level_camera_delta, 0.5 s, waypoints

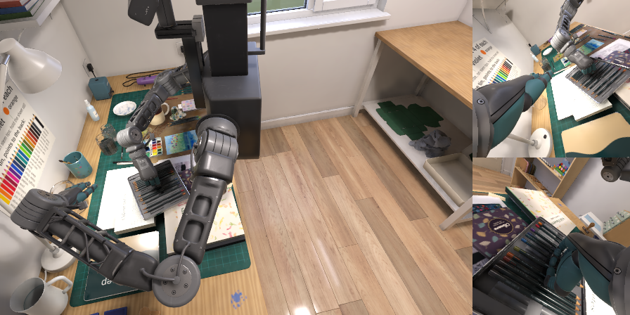R -382 878 652, -1 100 -1, 52 0 -85, 0, tips 18 36 107, 20 54 108, 7 45 62, -10 43 56. L -490 687 405, 1 100 0, 34 0 -94, 30, tips 56 -104 74, 27 -143 97, 4 -154 102, -18 -145 98. Base. Camera 1678, -3 75 67, 100 5 0

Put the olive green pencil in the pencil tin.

R500504500t501507497i500494496m500500501r500500500 L500500500500500500501t500500500i500500500m500500499r500500500 B500500500
